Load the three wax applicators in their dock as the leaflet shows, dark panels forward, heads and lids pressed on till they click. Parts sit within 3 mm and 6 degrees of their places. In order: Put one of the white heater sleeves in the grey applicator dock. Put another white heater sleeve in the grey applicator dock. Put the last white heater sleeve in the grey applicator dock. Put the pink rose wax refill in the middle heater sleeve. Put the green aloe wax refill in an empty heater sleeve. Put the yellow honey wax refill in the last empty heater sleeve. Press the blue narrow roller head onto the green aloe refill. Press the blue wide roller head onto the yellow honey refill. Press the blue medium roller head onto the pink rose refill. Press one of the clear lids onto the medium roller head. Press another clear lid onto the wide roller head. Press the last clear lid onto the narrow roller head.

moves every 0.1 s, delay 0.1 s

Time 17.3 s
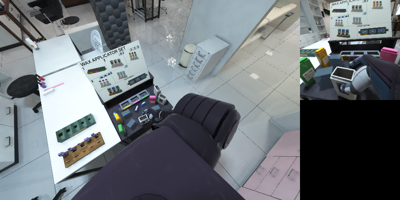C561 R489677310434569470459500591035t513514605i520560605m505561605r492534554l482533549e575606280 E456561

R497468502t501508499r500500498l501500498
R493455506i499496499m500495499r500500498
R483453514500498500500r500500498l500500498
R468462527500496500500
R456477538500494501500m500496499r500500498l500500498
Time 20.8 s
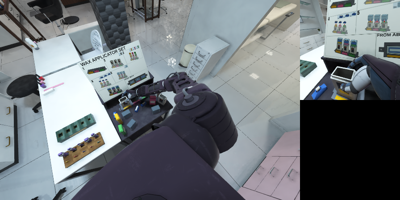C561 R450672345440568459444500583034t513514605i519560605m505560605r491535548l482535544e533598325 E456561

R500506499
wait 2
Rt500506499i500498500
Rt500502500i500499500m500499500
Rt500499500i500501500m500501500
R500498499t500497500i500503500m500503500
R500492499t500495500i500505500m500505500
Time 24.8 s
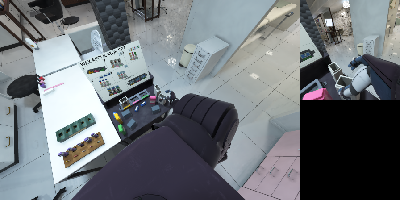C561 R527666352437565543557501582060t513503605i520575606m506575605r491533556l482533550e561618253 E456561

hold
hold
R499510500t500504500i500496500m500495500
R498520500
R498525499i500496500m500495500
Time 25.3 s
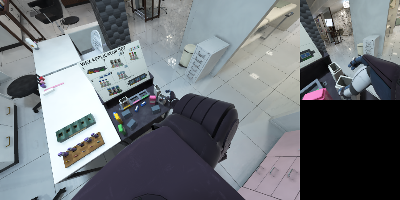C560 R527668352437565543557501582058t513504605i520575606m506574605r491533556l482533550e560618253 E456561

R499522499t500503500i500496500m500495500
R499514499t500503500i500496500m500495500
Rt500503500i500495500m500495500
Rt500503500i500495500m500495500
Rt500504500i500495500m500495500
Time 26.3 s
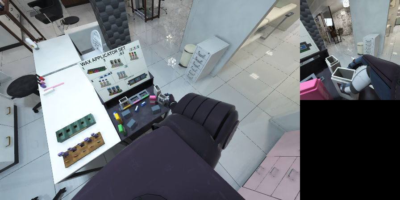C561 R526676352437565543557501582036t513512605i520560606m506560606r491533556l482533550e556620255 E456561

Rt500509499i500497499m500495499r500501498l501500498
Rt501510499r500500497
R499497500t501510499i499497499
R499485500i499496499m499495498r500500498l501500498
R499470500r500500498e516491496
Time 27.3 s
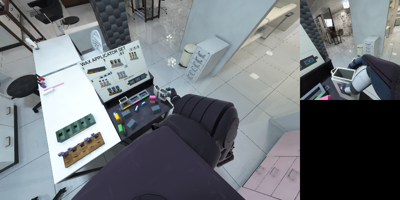C561 R527654352438565543557501582034t513513604i520559605m505559605r492533551l482533545e566614253 E456561

R466458505501480500500e534475539
R450480507500471500500r500501499l500501499
R441500509500466500500
R436511510500463500500
R437513509500463500500
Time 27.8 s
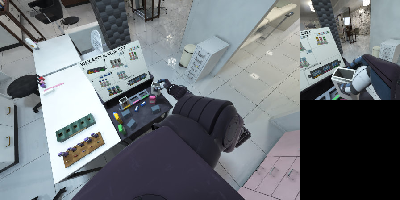C560 R509639354427565519525500597034t513513604i520559605m505559605r492534549l482535544e579603273 E456561

R450510507500470500500r500501499
R463507506500477500500
R470505505500482500500
R471505505500483500500
R473507505500484500500
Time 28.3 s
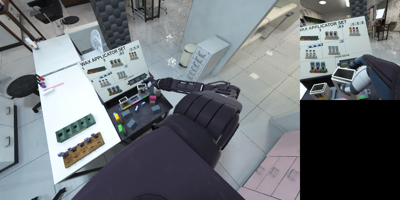C561 R484644355426565481475500597034t513513604i520559605m505559605r492535548l482535544e572588311 E456561

R477510505500486500500
R480511505501488500500
R481511505501489500500
R480511503501489500500
R482519502500489499500
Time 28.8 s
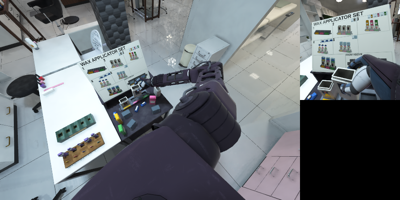C561 R474649357431565467456500590034t513513604i520559605m505559605r492535548l482535544e560581325 E456561

R484532501500490499500
R489538500500493499500
R495536499
R499524498
hold
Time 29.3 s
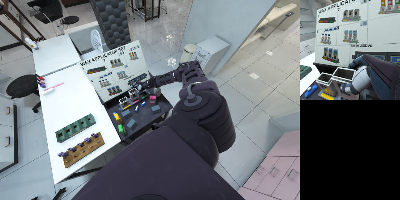C561 R468664358437565457444500583034t513513604i520559605m505559605r492535548l482535544e542588329 E456561

R500502499
hold
hold
hold
hold
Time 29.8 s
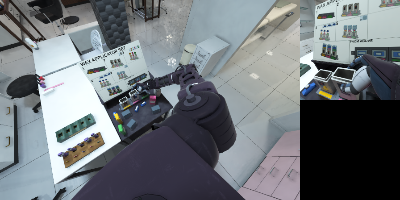C561 R468666358437565458444500583034t513513604i520559605m505559605r492535548l482535544e542589329 E456561

R501499498
hold
hold
hold
R498500499499500502500
R496500499499500503500
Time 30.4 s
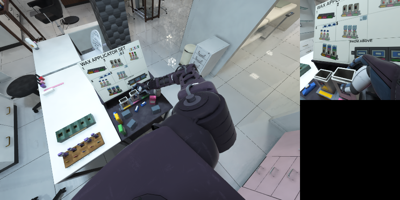C561 R468666357437565458444500583034t513513604i520559605m505559605r492535548l482535544e542589329 E456561

R497501499
R498502500
R500504499
R500506499
R500508499
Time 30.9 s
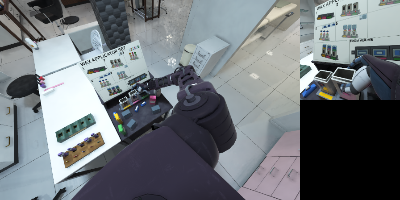C561 R467667358435563457444500583034t513513604i520559605m505559605r492535548l482535544e540591328 E456561

R500510499t500508499
R499510499
R499510499
R500508499
R500506498
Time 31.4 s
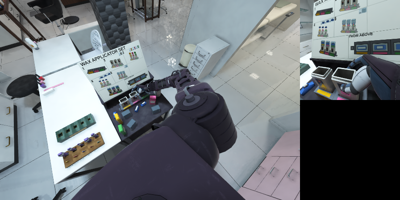C561 R467672358435563457444500583034t512513604i520559605m505559605r492535548l482535544e536595326 E456561

hold
R500501499
hold
hold
Rt500506499i500497499
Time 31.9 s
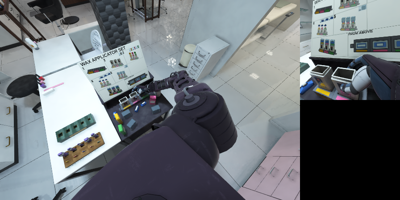C561 R467673358435563457444500583036t513512604i520560605m505560605r492535548l482535544e535596326 E456561

R500500499t500502500i500499500m500499500
Rt500499500i500501500m500501500
R499498499t500497500i500503500m500503500
R499492498t500495500i500505500m500505500
R499483499t500494500i500509500m500509500r500499503l500500502
R500476499t500499500i500507500l500500503
R500474499
R500481499r500500502l501498503
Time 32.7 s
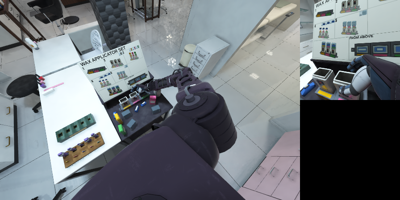C561 R467667358435563457445500583050t513507604i520569605m505569605r492534551l482535546e541590328 E456561

Rl501498503
Rr500500502
Rr500500502
Rl500500501
R502499500501497498500t500495500i500506500m500506500r500500502
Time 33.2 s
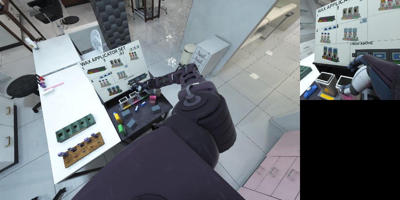C561 R467664358435563457444500583049t513508604i520569605m505570605r492534554l482533549e543588329 E456561

R506499502504493494500
R513498505509487489500
R519499507514482484500
R523498508518479482500
R524499507520477482500
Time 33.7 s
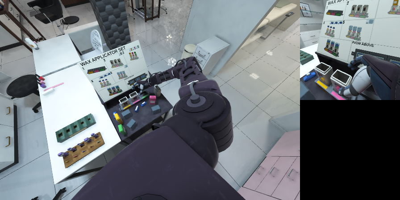C561 R474664360455578456430499571059t513504604i520575605m505576605r492534555l482533550e541583332 E456561

R525499507521476484500
R525499506523476485500
R525499506524476487500
R526499505525477489500
R526500505526476491500
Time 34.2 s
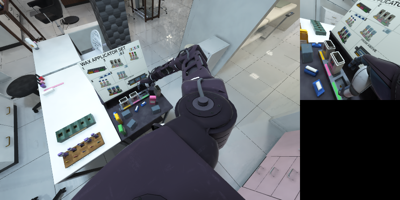C561 R487665364491598480407499538060t513504604i520575605m505576605r492534555l482533550e543572336 E456561

R527501505526477493500
R527502504526477495500
R527502504526477498500
R528502504527476500500
R529502505527477502500
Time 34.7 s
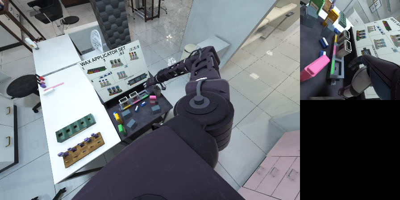C561 R501666368499597524400499498060t513504604i520575605m505576605r492534555l482533550e554571332 E456561

R528501506526478504500
R528501506525478506500
R525502506522480506500
R520502505518485506500
R513501504512490505500
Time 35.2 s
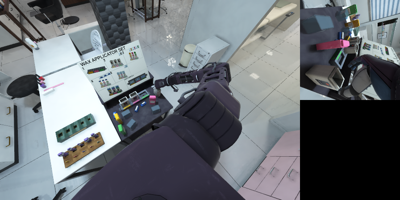C561 R513666372477580556407500463060t513504604i520575605m505576605r492534555l482533550e567580321 E456561

hold
R501500500
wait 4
R498500499
hold
hold
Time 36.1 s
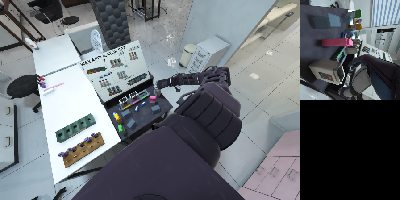C561 R515666373471574560410500457060t513504604i520575605m505576605r492534555l482533550e568583319 E456561

hold
R499509498t500506500i500495500m500495500
R499519497
R498524498t500506500i500495500m500495500
R499521499t500505500i500495500m500495500
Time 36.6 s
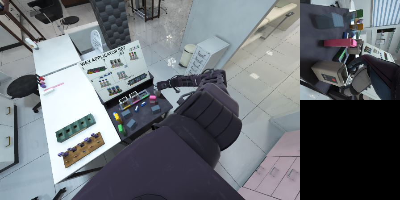C561 R515671373471574560410499457050t513508604i520571605m505571605r492534555l482533550e566586318 E456561

R499513499t499505500i500495500m500495500
Ri500495500m500495500
R499500499t500504500i500495500m500495500
Rt500504500i500495500m500495500
Rt500504500i500495500m500495500
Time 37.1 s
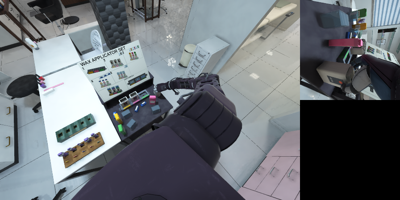C561 R515676373471574560410500457037t513514604i520564605m505564605r492534555l482533550e562591317 E456561

Rt500501500i500499500m500499500
Rt501506499i500498499m500498499r500500499l500500499
Rt501508499m500497499r500500497l500500498
Rt501508499i499496500m500496499
R499497499r500500498l501500498
R498487499500502500500m500495499r500500498l501501498
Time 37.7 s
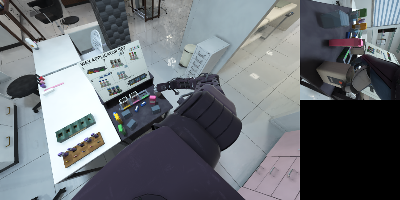C561 R515675373471574560410500457035t513516604i520563606m505563605r492534552l482533548e563591317 E456561

R496475499500505500500r500500498
R488470498501514500500
R479472495501523500500t499508499i500496499m500496499r500500498l500500498
R472482493500530500500
R471490493499532500500
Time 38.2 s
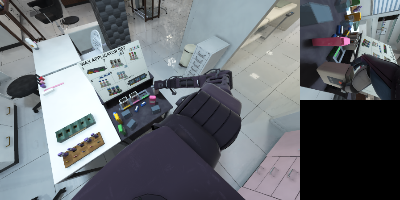C561 R510665372485574566402500478034t513515605i520562606m506562605r492534550l482534545e570584316 E456561

R471496494500533500500
R472497495501533500500t500508499r499501499l500501499e477558461
R472497496501534500500e462557463
R471496496501535500500e449553467
R470496496501535500500
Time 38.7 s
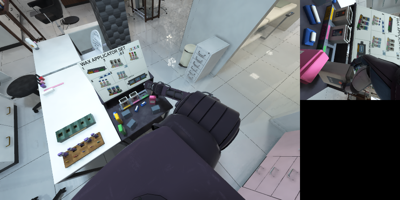C561 R497663370526575561408500539034t512515605i520562605m506562605r491535548l482535544e559611297 E456561

R470497497501534500500
R471499497501532500500
R472501497500530500500
R477506497500523499500
R483510498501515499500
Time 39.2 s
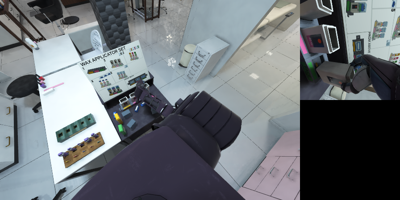C561 R487663368551575542437500577034t512515605i520562605m506562605r491535548l482535544e534623289 E456561

R491508499501507499500
R496503499501503500500
hold
hold
hold
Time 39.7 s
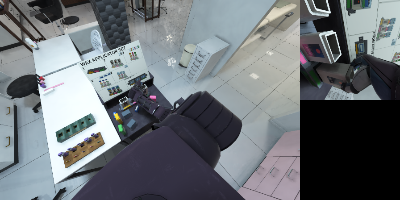C561 R484666367556574537445500583034t512515605i520562605m506562605r491535548l482535544e523624289 E456561

R498500499500500500500
R497500499499501501500
R497501499
R498502499
R499504499
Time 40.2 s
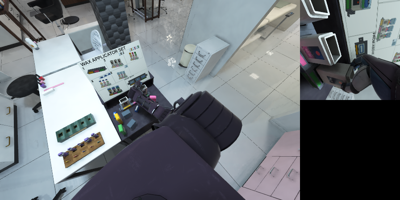C561 R483666367555575536446500584034t512515605i520562605m506562605r491535548l482535544e522624289 E456561

R500506499
R500508499
R500510499
R499510499
R499510499
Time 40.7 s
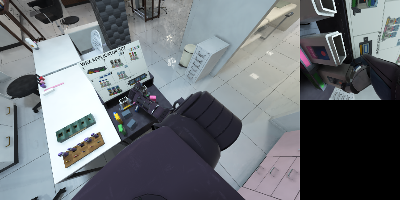C561 R483671367555575536446500584034t512515605i520562605m506562605r491535548l482535544e522624289 E456561

R499508499
R500506499
hold
hold
Rt502508499r500501500
hold
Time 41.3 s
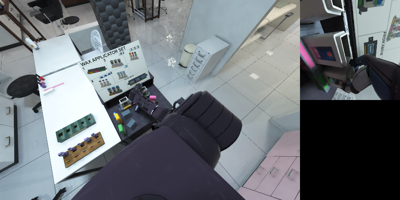C561 R483673368555575536446500584035t512515605i520562605m505562606r491535548l482535544e521624289 E456561

hold
Rt501504500i500498500m500498500
R500500499t499500500i500499500m500499500r500499500
Rt500498500i500502500m500502500
R500499499t500496500i500504500m500504500
R500493500t501494500i500507500m500508500r500500502l500500501
R500485500m500506500r500499502l500500503
R500477499t500498500r500499505l500499502
R499476499l500499502
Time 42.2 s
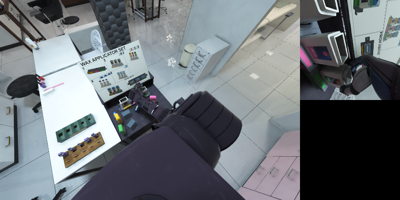C561 R483668367555575536446500584049t512509605i520569605m506570606r492534551l482534546e522624289 E456561

R499483499r500500503l501498503
Rm500499500r500500502
hold
Rl500500501
hold
R503499496501496499500t500488500i500512500m500512500
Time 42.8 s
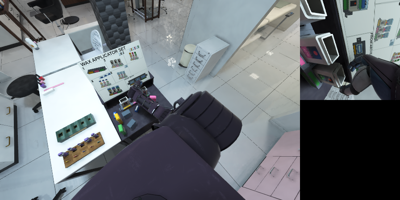C561 R483664367555575536446500584048t512509605i520570605m506569606r492533555l482532549e523624289 E456561

R509498491501489499500l500501501
R517497484502480498500
R524495478503472497500e568492493
R529494474504466497500
R530494473504463497500
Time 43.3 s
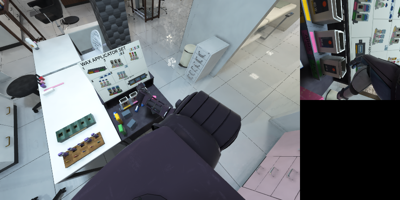C561 R490663362545572553423500564072t512497605i520581605m506581606r492533555l482533550e539623286 E456561

R530495473505463498500
R529496474505464498500
R525500477504469499500
R519505483503476499500
R512508490502485500500
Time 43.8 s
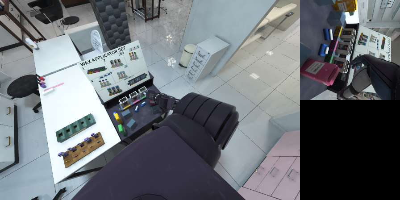C561 R503661349507566575400500509072t512497605i520582605m506581606r492533555l482533550e575604286 E456561

hold
hold
R499500500
hold
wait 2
R499510499t501504500i500495500m500496500
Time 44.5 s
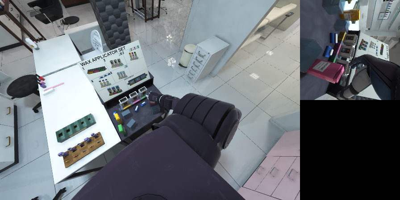C561 R504663349502565576400500503072t512497605i520582605m506581606r492533555l482533550e577603285 E456561

R499519499
R498524499t500504500i500496500m500496500
R498520500500499500500t500503500i500496500m500495500
R499513500t500504500i500496500
Ri500496500m500495500
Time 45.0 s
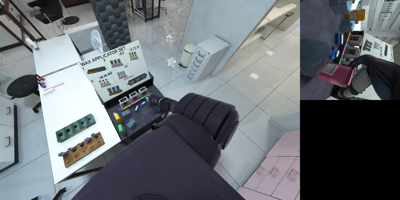C561 R504672349501565576400500502059t513503605i520574605m505574606r492533555l482533550e573608282 E456561

Rt500503500i500496500m500495500
Rt500503500i500495500m500495500
R499500499t500504500i500495500m500495500
Ri500495500m500494500
Rt500504500i500495500m500494500
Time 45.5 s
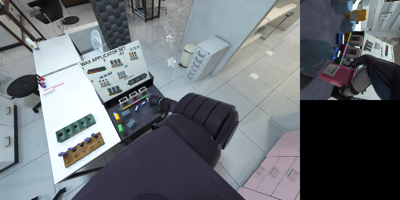C561 R504672348501565576400500502049t513507605i520568605m505568606r492533555l482533550e573608282 E456561

Rt500502500i500499500m500499499
Rt500507500i500499500m500498499r500501498l500500498
Rr500500497
Ri500497499m500497499
R499497500m500496499r500500498l501500498
R499486500r500501498
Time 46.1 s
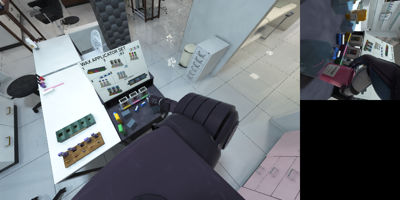C561 R504672348502565576400500502047t512508605i520567605m506567605r492533552l482533548e573608282 E456561

R499472500l500500498
R498456500
R495447501500498500500
R483445503500492500500r500501499l500501499
R468451505500486500500
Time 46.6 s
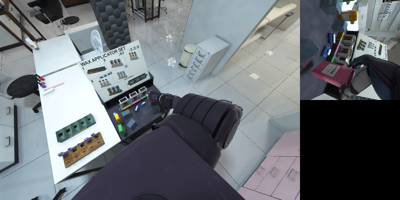C561 R504657349501565576400500502047t513508605i520567605m506567605r492534551l482533546e580598288 E456561

R453465507500479500500
R445478510500474500500e474475557
R447487510500474500500e469482549
R454492509500477500500e469486539
R459494507500480500500e469485535
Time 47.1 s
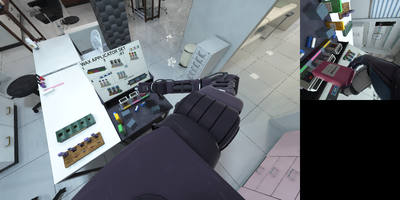C561 R482641352476565572405500468047t513508605i520567605m506567605r492535550l482534545e573584313 E456561

R466499506500483501500e470486530
R473506505500487501500
R483507503500492500500
R492503501500496500500
hold
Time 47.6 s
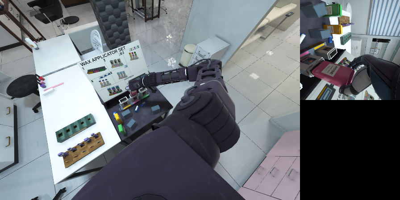C561 R467642355458565563417500445047t513508605i520567605m506567605r492535550l482534545e559579327 E456561

hold
hold
hold
R498501498501500500500
R497502497502501500500
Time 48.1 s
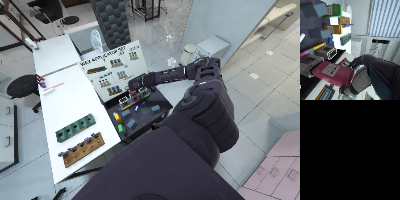C561 R466642355458565563417500444047t513508605i520567605m506567605r492535550l482534545e559579327 E456561

R498505497
R499506498
R499509499
R499512499
R500520499
